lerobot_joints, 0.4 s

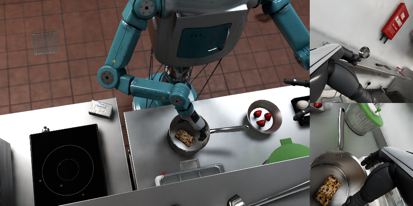R joints 36 33 -53 117 31 -74 18, 427 -95 155, 8 -9 -99, 75 66 0, 95, tips 15 -9 124, 21 102 125, 4 102 125. L joints 63 29 -15 98 87 -64 62, 507 103 617, -12 -98 -16, -98 14 -14, 96, tips 15 12 123, 21 -106 124, 4 -106 125. Torso joints 494. Camera 761 -445 1461, -34 16 -93, 20 98 9
{"right_j1.pos": 35.8, "right_j2.pos": 32.9, "right_j3.pos": -52.5, "right_j4.pos": 116.6, "right_j5.pos": 30.6, "right_j6.pos": -74.3, "right_j7.pos": 17.7, "right_grip.pos": 99, "right_thumb_x.pos": 15.4, "right_thumb_y.pos": -8.7, "right_thumb_z.pos": 124.1, "right_index_x.pos": 20.8, "right_index_y.pos": 101.5, "right_index_z.pos": 125.0, "right_middle_x.pos": 4.0, "right_middle_y.pos": 102.1, "right_middle_z.pos": 125.2, "left_j1.pos": 63.4, "left_j2.pos": 28.6, "left_j3.pos": -15.0, "left_j4.pos": 97.8, "left_j5.pos": 86.9, "left_j6.pos": -63.8, "left_j7.pos": 61.7, "left_grip.pos": 100, "left_thumb_x.pos": 15.1, "left_thumb_y.pos": 11.9, "left_thumb_z.pos": 123.1, "left_index_x.pos": 21.2, "left_index_y.pos": -105.6, "left_index_z.pos": 124.3, "left_middle_x.pos": 4.1, "left_middle_y.pos": -106.1, "left_middle_z.pos": 125.3, "t1.pos": 493.9}

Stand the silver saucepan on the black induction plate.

{"right_j1.pos": 30.4, "right_j2.pos": 37.2, "right_j3.pos": -50.5, "right_j4.pos": 122.0, "right_j5.pos": 28.0, "right_j6.pos": -70.0, "right_j7.pos": 20.7, "right_grip.pos": 80, "right_thumb_x.pos": 15.4, "right_thumb_y.pos": 3.3, "right_thumb_z.pos": 124.1, "right_index_x.pos": 20.8, "right_index_y.pos": 89.5, "right_index_z.pos": 125.0, "right_middle_x.pos": 4.0, "right_middle_y.pos": 91.0, "right_middle_z.pos": 125.2, "left_j1.pos": 63.5, "left_j2.pos": 28.6, "left_j3.pos": -15.1, "left_j4.pos": 98.0, "left_j5.pos": 86.8, "left_j6.pos": -63.8, "left_j7.pos": 62.0, "left_grip.pos": 100, "left_thumb_x.pos": 15.1, "left_thumb_y.pos": 11.9, "left_thumb_z.pos": 123.1, "left_index_x.pos": 21.2, "left_index_y.pos": -105.6, "left_index_z.pos": 124.3, "left_middle_x.pos": 4.1, "left_middle_y.pos": -106.1, "left_middle_z.pos": 125.3, "t1.pos": 493.9}
